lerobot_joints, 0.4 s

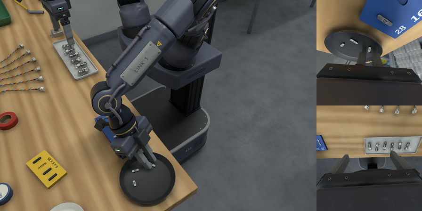R joints -42 34 -10 79 -11 80 37, 445 5 991, 0 0 -100, 0 -100 0, 110. L joints 28 35 13 89 -61 71 -52, 442 484 823, -21 46 -86, -91 -41 0, 15. Torso joints 413. Camera 632 780 1431, -41 -54 -74, -80 60 0
{"right_j1.pos": -42.3, "right_j2.pos": 33.5, "right_j3.pos": -9.8, "right_j4.pos": 78.9, "right_j5.pos": -11.4, "right_j6.pos": 79.5, "right_j7.pos": 36.9, "right_grip.pos": 100, "left_j1.pos": 28.2, "left_j2.pos": 34.5, "left_j3.pos": 12.8, "left_j4.pos": 88.8, "left_j5.pos": -61.4, "left_j6.pos": 71.3, "left_j7.pos": -51.9, "left_grip.pos": 13, "t1.pos": 412.8}

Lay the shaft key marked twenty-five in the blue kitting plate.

{"right_j1.pos": -42.3, "right_j2.pos": 33.5, "right_j3.pos": -9.8, "right_j4.pos": 78.9, "right_j5.pos": -11.4, "right_j6.pos": 79.6, "right_j7.pos": 36.9, "right_grip.pos": 100, "left_j1.pos": 28.2, "left_j2.pos": 34.6, "left_j3.pos": 12.8, "left_j4.pos": 88.8, "left_j5.pos": -61.4, "left_j6.pos": 71.3, "left_j7.pos": -52.0, "left_grip.pos": 0, "t1.pos": 412.8}
